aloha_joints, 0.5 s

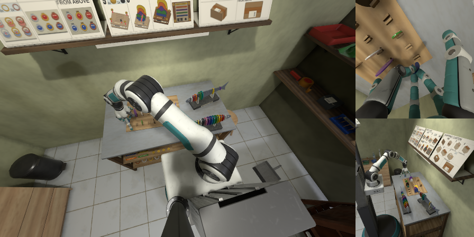R joints -42 56 74 0 49 -45, 548 433 112, 0 0 -100, 5 100 0, 2, tips 0 -7 146, 91 -30 144, 6 7 148, -6 7 148, -90 -29 145. Torso joints 766. Base. Head -14 59. Camera 9 174 896, 50 -13 -86, -24 -97 0
[-0.725, 0.979, 1.296, -0.002, 0.862, -0.791, 0.01, 0.000, -0.007, 0.146, 0.091, -0.030, 0.144, 0.006, 0.007, 0.148, -0.006, 0.007, 0.148, -0.090, -0.029, 0.145, 0.766, 0.000, 0.000, 0.000, -0.243, 1.032]

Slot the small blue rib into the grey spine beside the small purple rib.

[-0.586, 0.761, 1.521, 0.008, 0.856, -0.964, 0.00, 0.000, -0.002, 0.144, 0.090, -0.029, 0.145, 0.000, 0.000, 0.143, 0.000, 0.000, 0.143, -0.089, -0.029, 0.145, 0.766, 0.000, 0.000, 0.000, -0.243, 1.032]
